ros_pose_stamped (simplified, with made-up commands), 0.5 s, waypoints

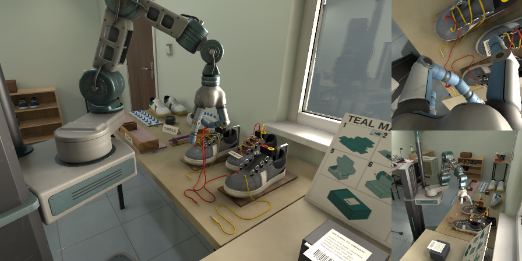R 392 -203 180, -1 0 -100, -2 -100 0, 0, tips 0 -7 127, 97 0 156, 0 7 127, -97 0 156. Base. Camera -229 -583 456, 77 54 -35, 58 -82 0
pose: {position: {x: 0.3920, y: -0.2025, z: 0.1803}, orientation: {x: -1.000, y: 0.011, z: 0.005, w: 0.001}}
gripper: {position: 0.0000}
thumb: {thumb_x: 0.0000, thumb_y: -0.0071, thumb_z: 0.1268}
index: {index_x: 0.0974, index_y: 0.0000, index_z: 0.1555}
middle: {middle_x: 0.0000, middle_y: 0.0069, middle_z: 0.1267}
ring: {ring_x: -0.0973, ring_y: 0.0000, ring_z: 0.1562}
base: {forward: 0.0000, left: 0.0000, turn_left: 0.000}

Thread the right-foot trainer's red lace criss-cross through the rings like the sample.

pose: {position: {x: 0.5237, y: -0.1463, z: 0.1603}, orientation: {x: -0.891, y: -0.454, z: 0.001, w: -0.001}}
thumb: {thumb_x: 0.0000, thumb_y: -0.0011, thumb_z: 0.1219}
index: {index_x: 0.0975, index_y: 0.0000, index_z: 0.1563}
middle: {middle_x: 0.0000, middle_y: -0.0026, middle_z: 0.1162}
ring: {ring_x: -0.0965, ring_y: 0.0000, ring_z: 0.1559}
base: {forward: 0.0000, left: 0.0000, turn_left: -0.001}
